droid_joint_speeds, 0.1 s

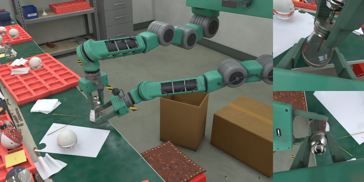R joints 6 81 16 1 42 -122 130, 690 -309 71, 0 0 -100, 100 -7 0, 39. L joints -41 50 26 12 148 23 23, 699 -314 21, 80 -49 -34, -52 -85 0, 69. Torso joints 33. Base. Camera 1262 503 690, -61 -62 -49, -69 72 -4

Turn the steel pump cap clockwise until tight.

[0.00, -0.02, 0.02, 0.00, 0.00, -0.01, 0.00, 0.76, 0.00, 0.00, 0.00, 0.00, -0.01, 0.00, 0.01, 0.47, 0.000, 0.000, 0.000, 0.00]
